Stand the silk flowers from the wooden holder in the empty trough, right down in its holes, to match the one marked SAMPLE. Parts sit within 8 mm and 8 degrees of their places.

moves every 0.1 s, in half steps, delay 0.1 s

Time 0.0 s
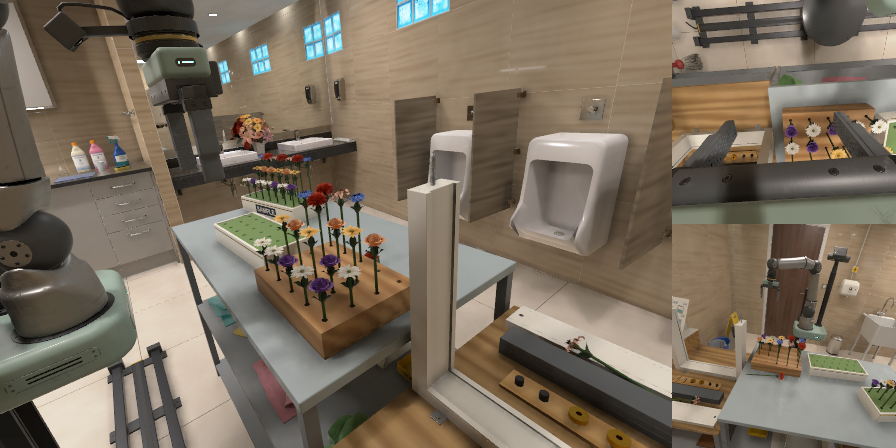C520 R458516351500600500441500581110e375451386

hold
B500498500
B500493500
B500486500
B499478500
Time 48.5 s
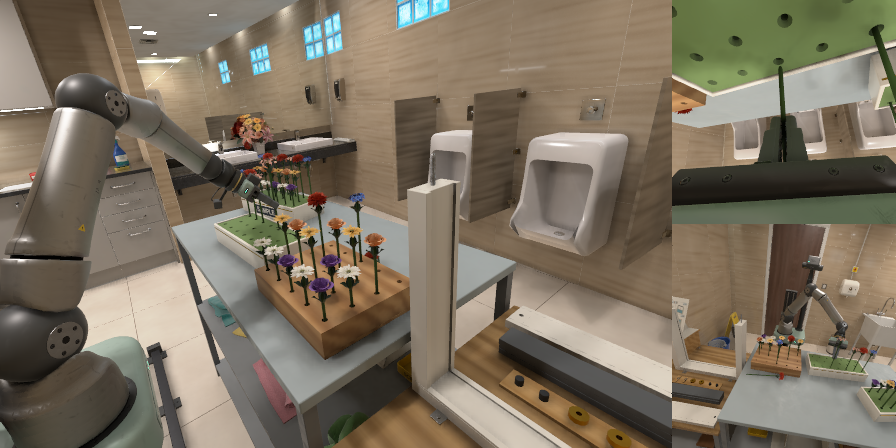C520 R448574496569567527464500593005e397490402

R500542500
R502546500
R502544502
R502530502
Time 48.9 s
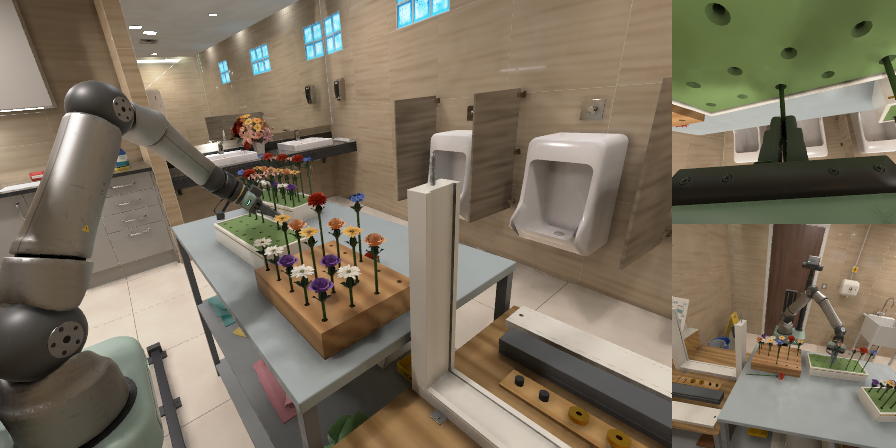C520 R448583496569568526464500593005e397493406

R502520502
R502512502
hold
hold
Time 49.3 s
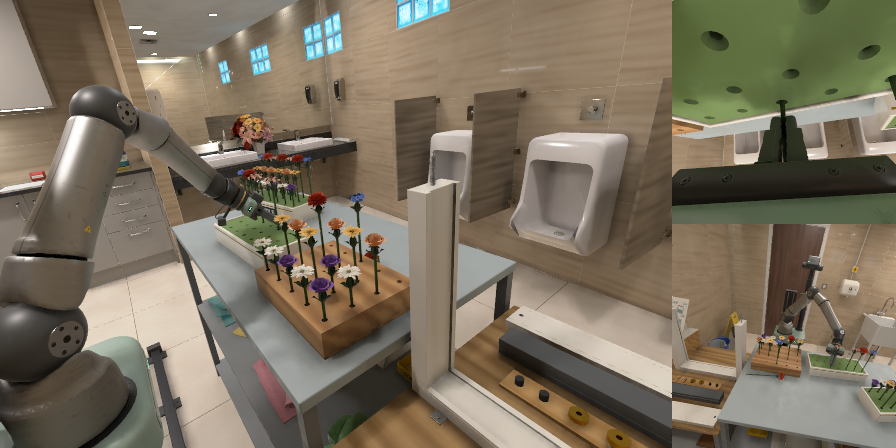C520 R448586496569567526464500593005e397494407

R502500502500500500523
hold
hold
hold
hold
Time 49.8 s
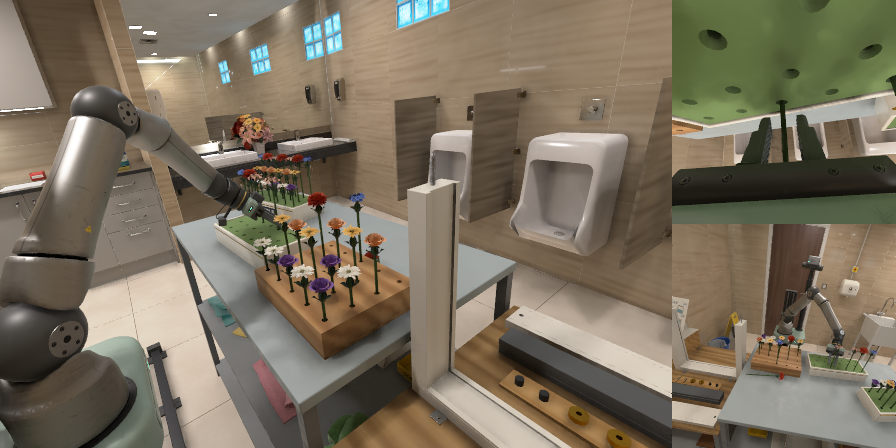C520 R448586496569567526464500593028e397494407

hold
R488488495
R477478490
R473470486500504500500
R477464484500510500500
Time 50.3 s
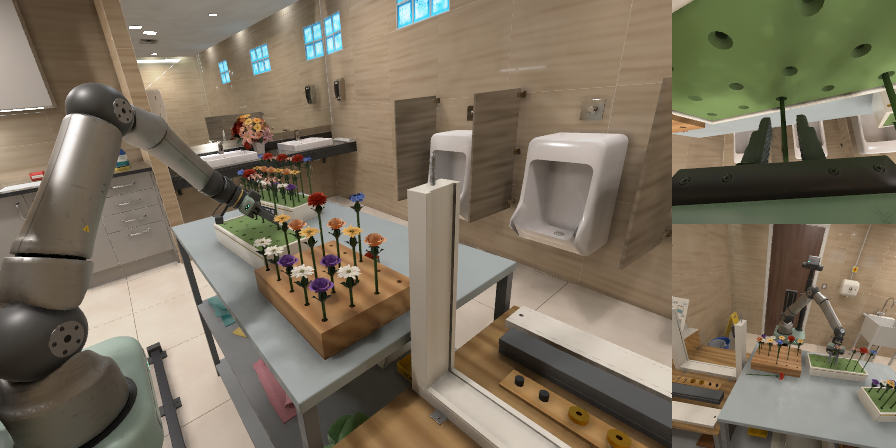C520 R445582494569567526465500594028e395492404

R480454476500520500500
R483448469500528502500
R489446469498534502500
R491446469498536502500
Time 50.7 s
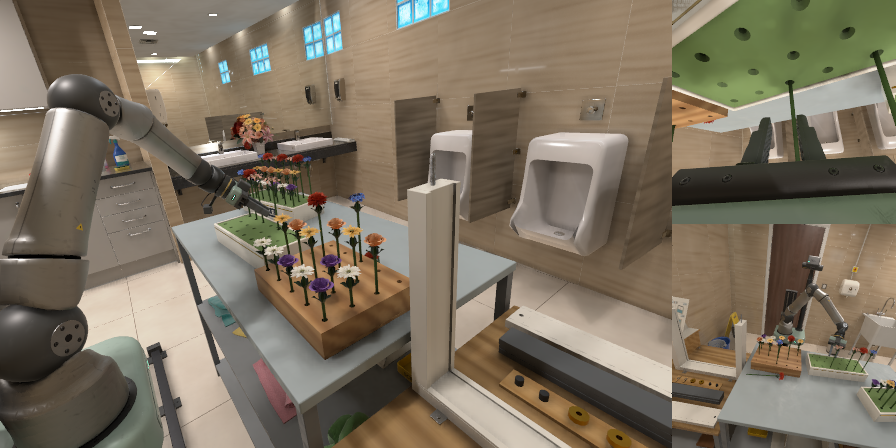C520 R441572489572568514481499598028e393489401

R495450466500536502500
R503450464500536500500
R513454465498536500500
R521458464498536502500
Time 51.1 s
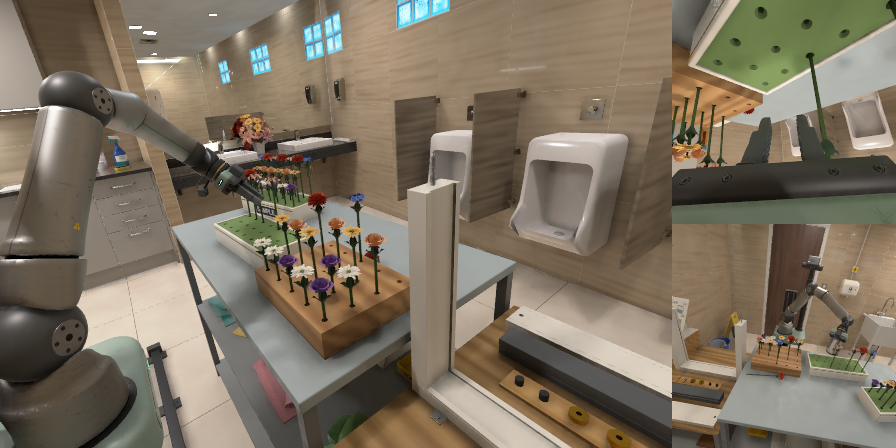C520 R440560481572569494508500600028e392488400

R533462461500536502500
R543464458500536500500
R553468457500536500500
R561472457500536502500
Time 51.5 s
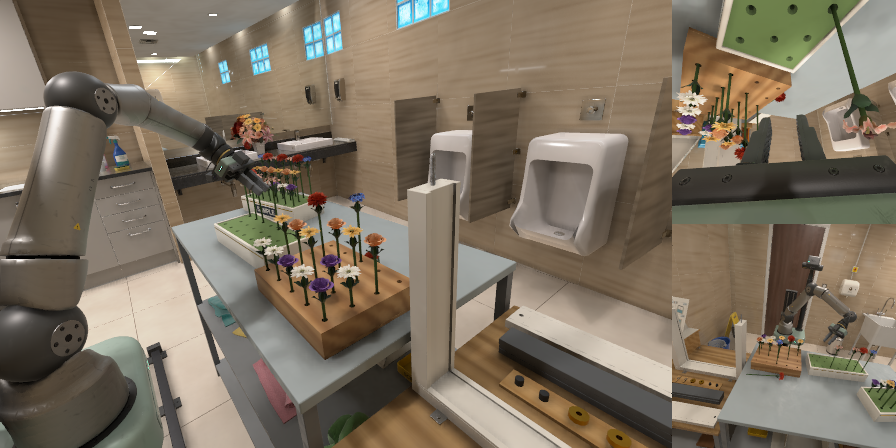C520 R448552472567570475535500594028e395489401

R569476456500536502500
R571482456500536500500
R569490458500536500500
R563498461500534500500
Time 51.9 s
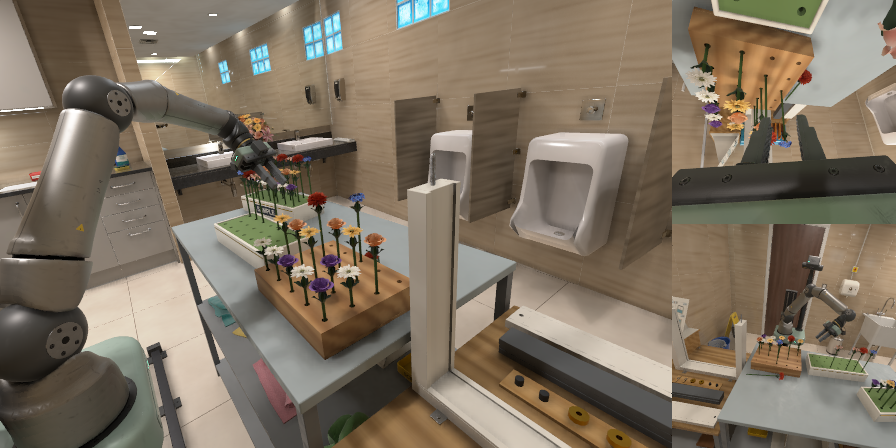C520 R463547463557570458560500580028e402492403

R557508461500534500500
R549516462498536498500
R541526466498536498500
R536536471498534498500
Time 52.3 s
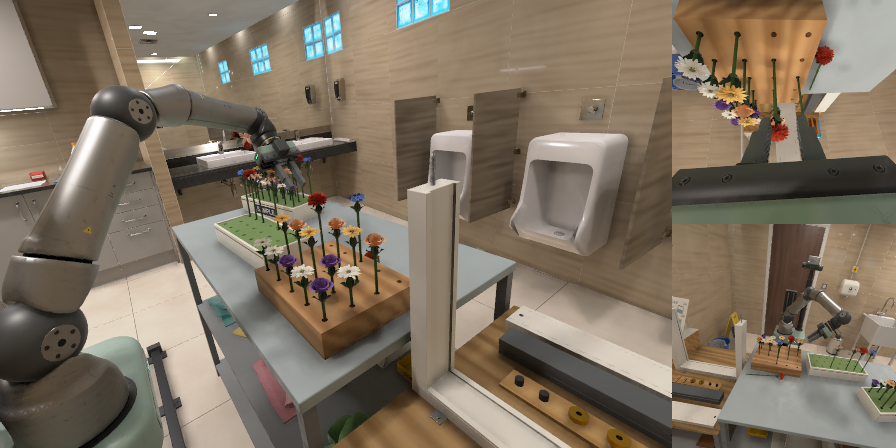C520 R475550454544570443579500561028e410498408

R530546471498534498500
R526554472498536500500
R520560474498536500500e542538519
R516564475498536498500e542540517
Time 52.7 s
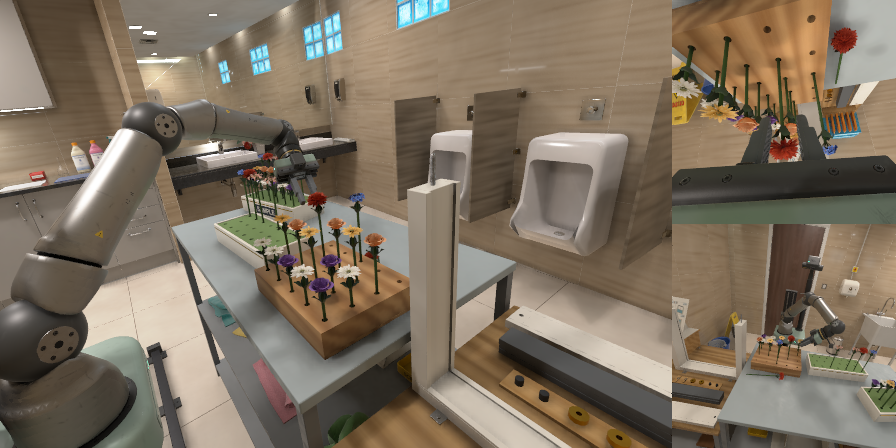C520 R481560448527569432593500537028e418506413

R514568477498534498500
R514570475498534500500
R514566475498532500500
R512560473498526500500
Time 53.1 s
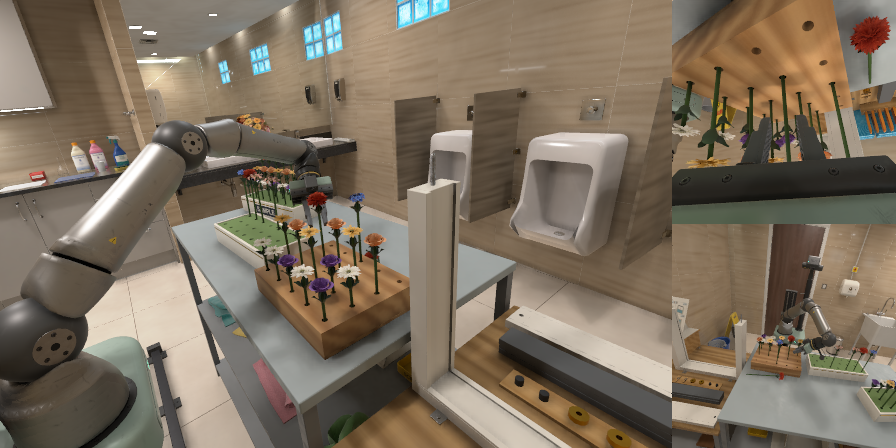C520 R484575442508567426599500511028e426515416

R505548469500516500500
R501536468
R500526472
R502520478500500500500
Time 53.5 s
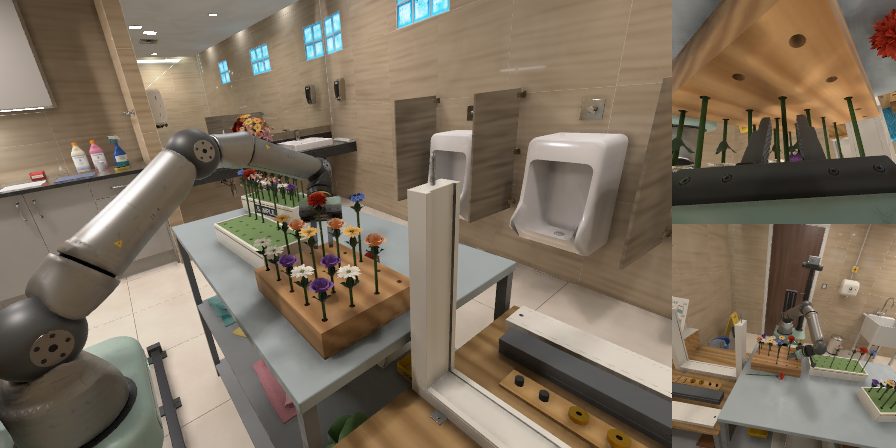C520 R485585435501567426600500501028e428515415

R501512486
hold
hold
hold
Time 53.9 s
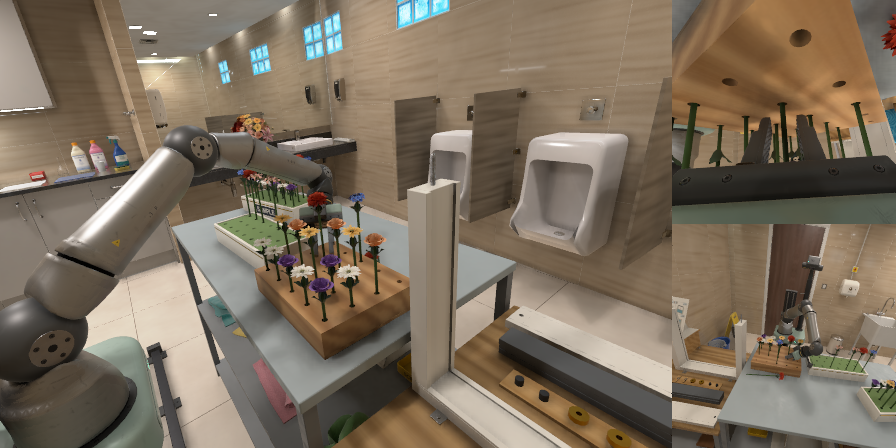C520 R486587433501567426600500501028e428515414

R500500500500500500472
hold
hold
hold
hold
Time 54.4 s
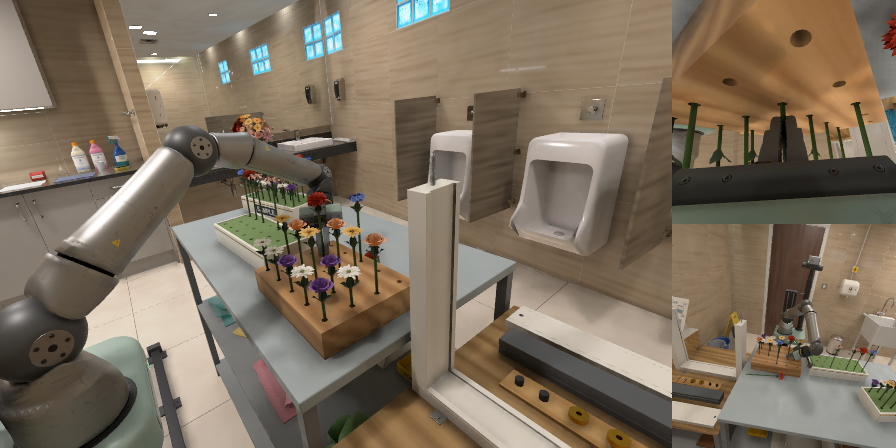C520 R486587433501567426600500501005e428515414

hold
R500486500
R500470500
R500458500
R500452500
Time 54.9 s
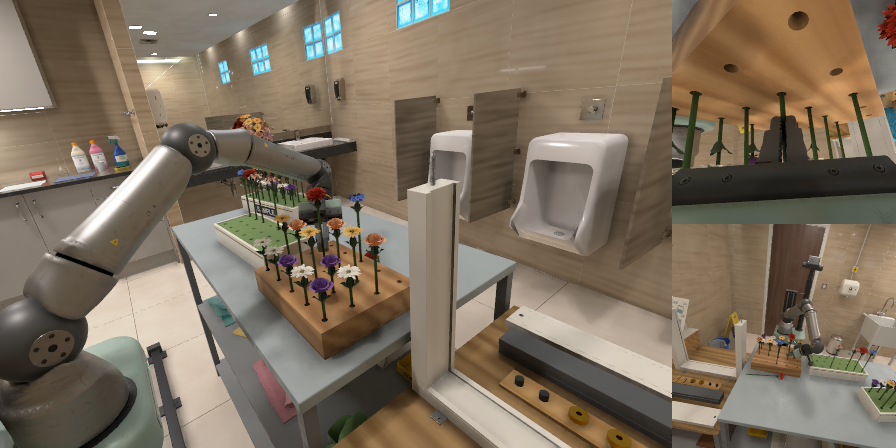C520 R486582433501567426600500501005e427513413

R500448500
R498444502500498500500
R491440511500490500500
R484440519500480500500
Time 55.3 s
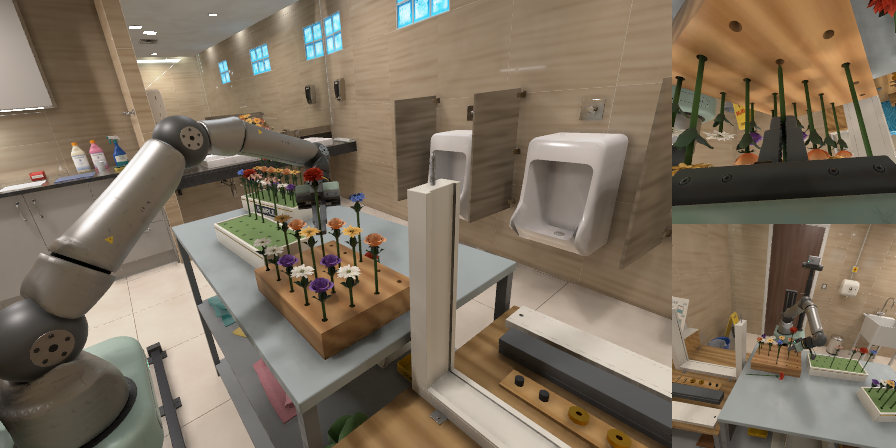C520 R485569434503567426600500504005e425508411

R476440526502472500500
R470442531502466500500
R467446535502464500500
R467450537502464500500
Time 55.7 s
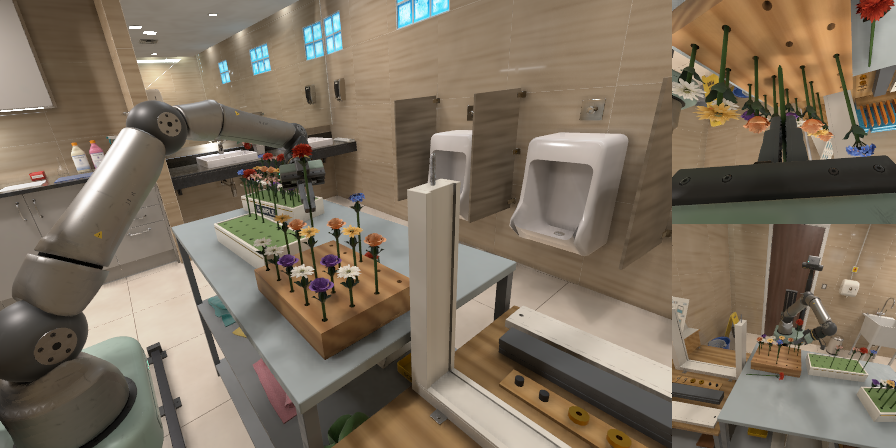C520 R479557441521568430596500529005e416500408

R469456535500464500500e468470481
R467462535500464500500
R465468535502464502500
R463472535502464502500
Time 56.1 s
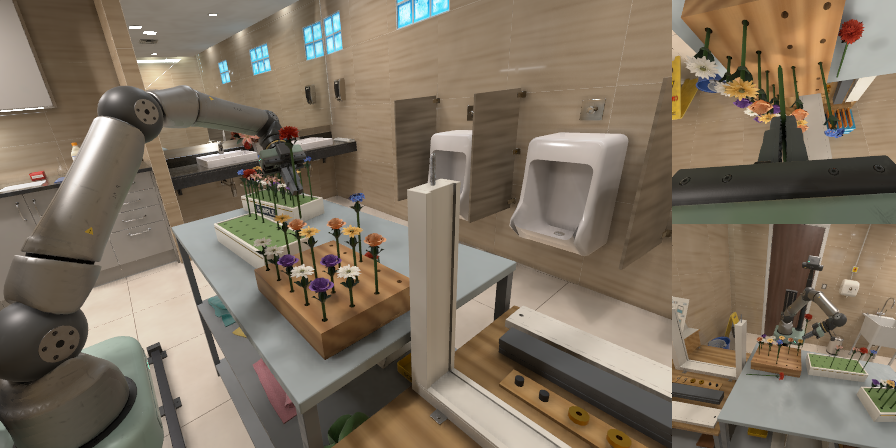C520 R471548449539569439584500554005e408494404

R463478533500464500500
R461486533500464500500
R459490534500464500500
R459494534500464500500
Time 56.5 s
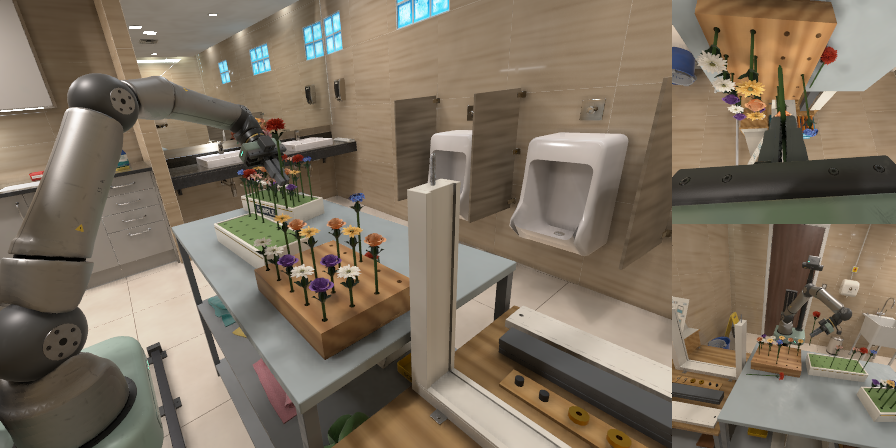C520 R463544456554569453566500576005e401489399

R457500534500464498500
R455504534500464498500
R455508534500464498500
R455510534500464498500
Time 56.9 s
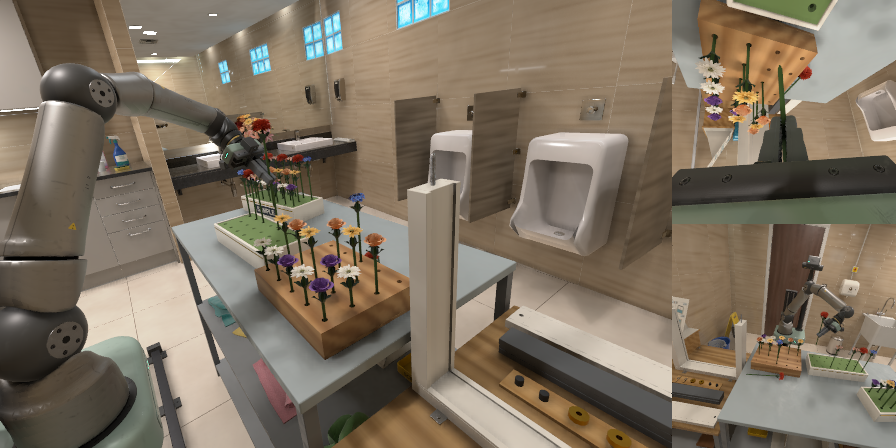C520 R453545464566568469542500591005e396485395

R455512534500464500500
R457514536500464500500
R461516539500464498500
R465518541500464498500
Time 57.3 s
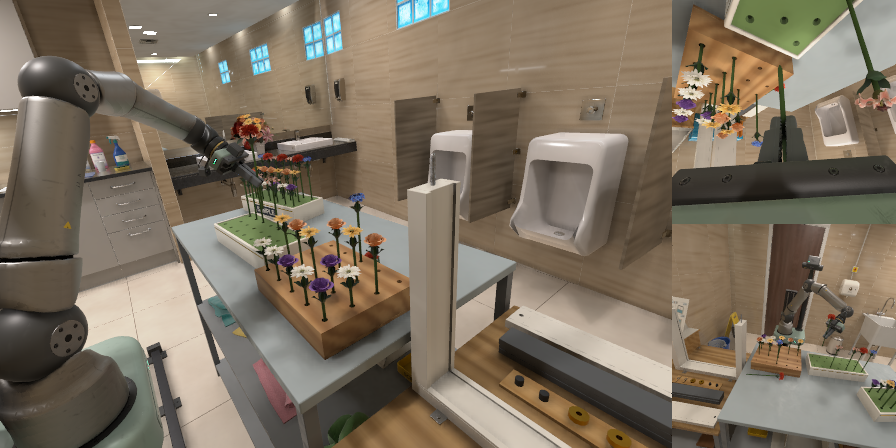C520 R443548472573567489515500599005e392483392

R470520543500462498500
R473520542500462500500
R478522546500464500500
R484526550502464500500
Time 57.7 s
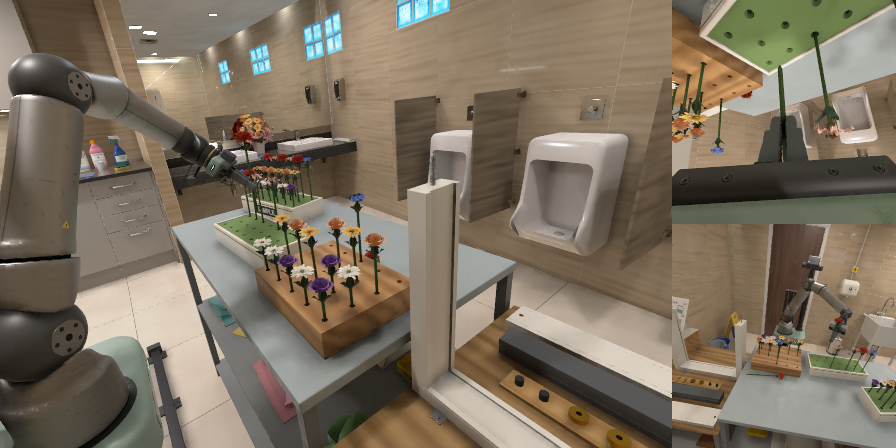C520 R438553482574567509487500599005e391483391

R493528555502464500500
R501530556500464500500
R505534560500464500500
R509536561500462500500
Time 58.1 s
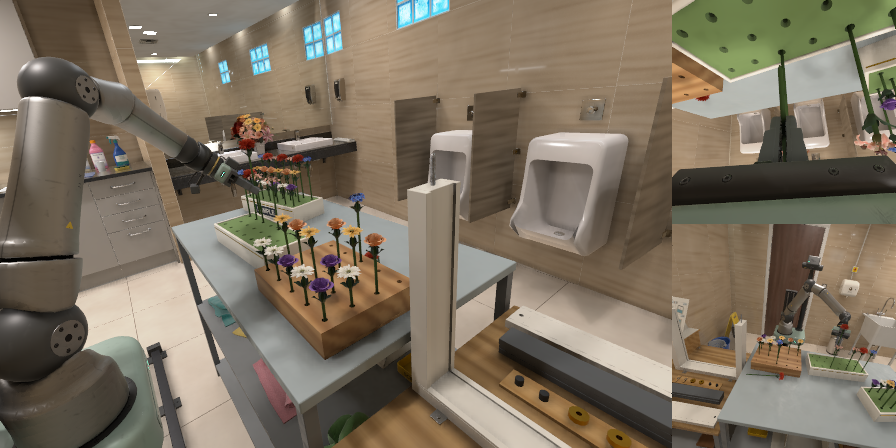C520 R437559494569567529461500592005e393485394

R511540561502464500500
R511542555502466500500
R509538539500474502500
R506532524500486502500
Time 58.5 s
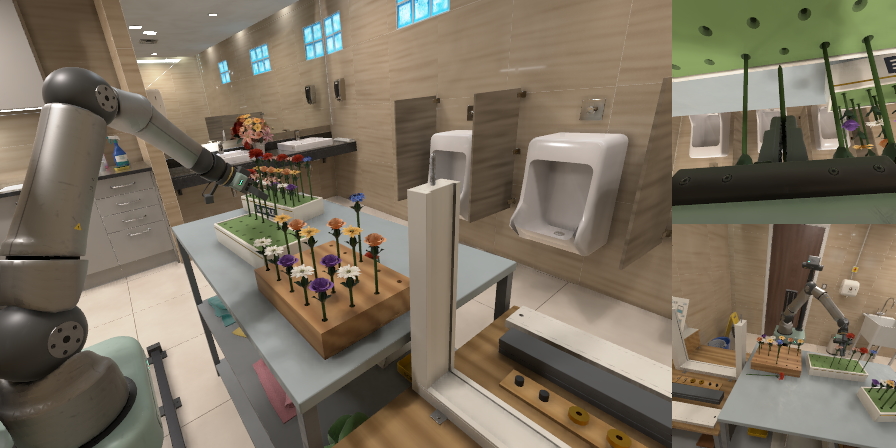C520 R439568506559567545439500580005e397488399

R503518512500494500500
hold
hold
hold
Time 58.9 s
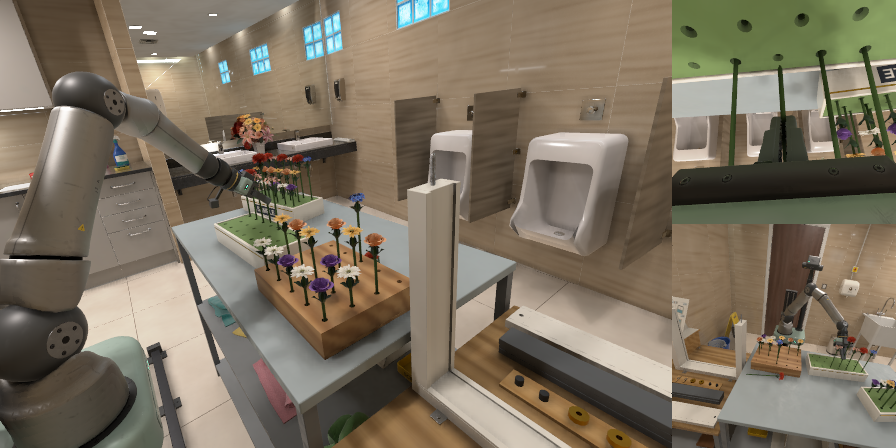C520 R440571507558567547437500578005e397489400

R500512500
R500524498
R500536500
R502544500
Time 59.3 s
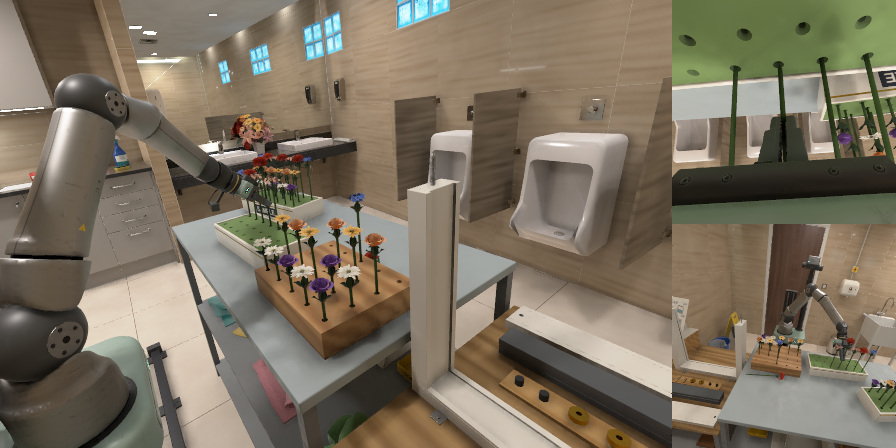C520 R439575507558567547437500578005e397490402

R502548500
R502546502e504516518
R500530500
R500520500
